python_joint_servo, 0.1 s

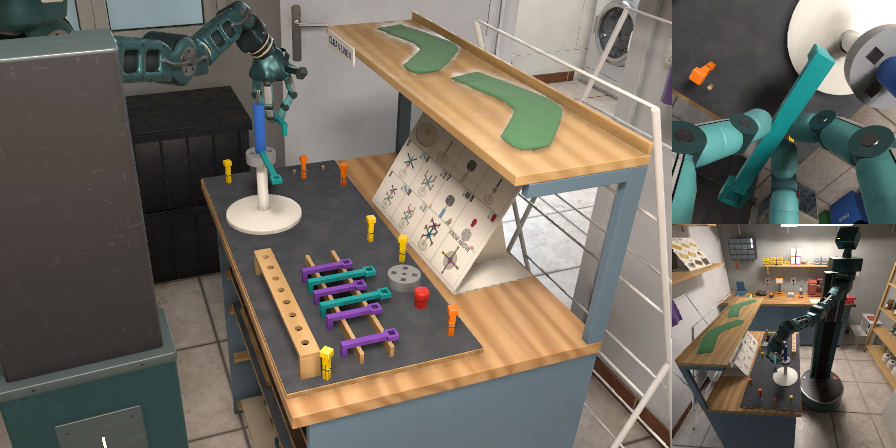R joints 42 66 33 -29 -69 -132, 532 -473 235, 3 -4 -100, -7 100 -4, 12, tips 0 -18 153, 10 6 152, -11 6 152. Torso joints 786. Base. Camera -940 -52 834, 80 -32 -51, -36 -93 1
arm.servo_j([0.730, 1.155, 0.581, -0.509, -1.196, -2.307])
arm.gripper.move(0.012)
arm.move_thumb(0.000, -0.018, 0.153)
arm.move_index(0.010, 0.006, 0.152)
arm.move_middle(-0.011, 0.006, 0.152)
torso.move(0.786)
base.move(0.000, 0.000, 0.000)

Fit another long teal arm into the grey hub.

arm.servo_j([0.658, 1.073, 0.779, -0.562, -1.359, -2.253])
arm.gripper.move(0.000)
arm.move_thumb(0.000, -0.011, 0.150)
arm.move_index(0.007, 0.001, 0.150)
arm.move_middle(-0.010, 0.001, 0.150)
